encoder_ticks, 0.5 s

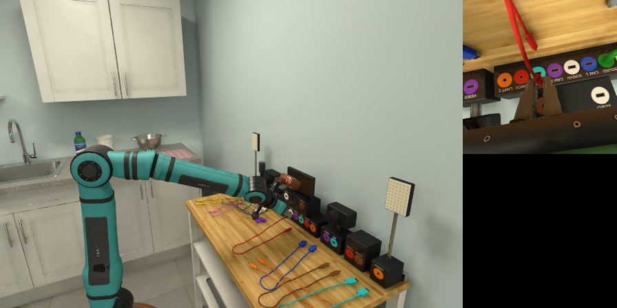R joints 29 -1 111 32 28 -42, 723 -299 943, 73 -12 -67, 16 99 0, 10. Camera -49 -910 1482, 60 76 -27, 78 -62 -3
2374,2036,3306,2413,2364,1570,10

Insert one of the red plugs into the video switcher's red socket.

2392,2083,3292,2404,2325,1591,0
